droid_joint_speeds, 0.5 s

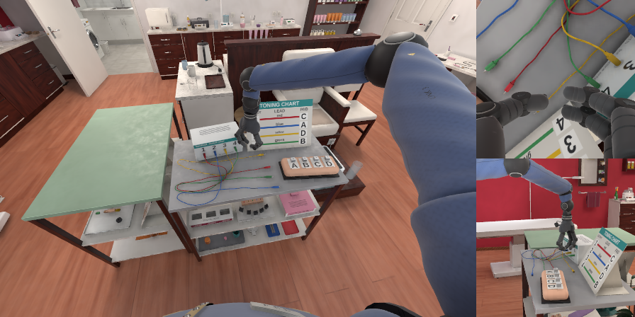R joints 99 20 -114 84 -70 10 105, 860 -71 112, 0 1 -100, 65 76 0, 19, tips 0 -22 158, 15 20 160, -15 20 160. Torso joints 785. Base. Camera 140 -5 752, 70 -1 -72, -2 -100 0

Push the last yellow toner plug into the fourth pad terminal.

[-0.05, 0.12, -0.02, -0.10, 0.01, -0.02, 1.04, 0.87, 0.000, 0.000, 0.000, 0.000, 0.000, 0.000, 0.000, 0.000, 0.000, -0.002, 0.000, 0.000, 0.000]
